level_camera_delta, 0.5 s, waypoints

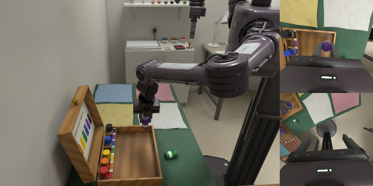R 254 214 956, 0 100 0, 25 0 97, 110. L 28 553 714, -1 96 26, 100 0 5, 29. Base. Camera 681, 0 50 87, 100 -1 0

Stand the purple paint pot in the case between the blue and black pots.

R500500500500500500500 L354507474500500500497 B500500500
